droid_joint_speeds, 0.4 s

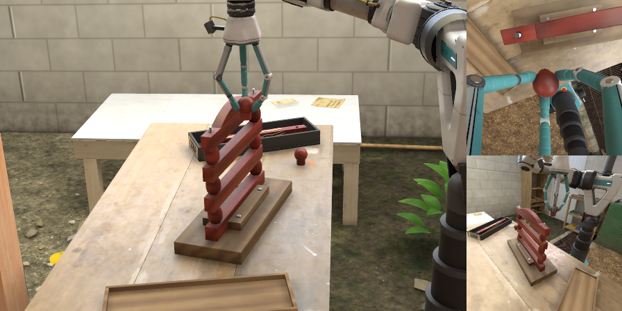R joints 106 40 -79 119 109 -102 -128, 492 -105 1078, -1 0 -100, -87 -49 0, 30, tips 0 -19 198, 19 12 199, -19 12 199. Torso joints 321. Base. Camera 494 1457 1612, 2 -92 -39, -100 0 -4

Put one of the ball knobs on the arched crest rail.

[0.13, -0.22, -0.23, -0.56, -0.08, 0.06, -0.53, 0.77, 0.000, 0.000, 0.000, 0.000, 0.000, 0.000, 0.000, 0.000, 0.000, -0.003, 0.000, 0.000, 0.000]
